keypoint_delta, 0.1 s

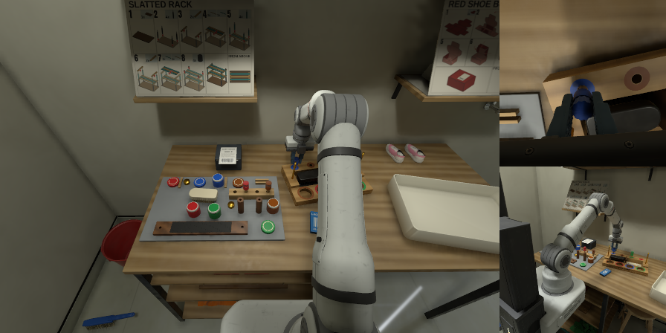R 204 646 706, 0 100 0, 100 0 6, 22. Base. Head 0 44. Camera 733, 0 69 72, 100 0 0

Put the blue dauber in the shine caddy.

R500502500510501501490501499
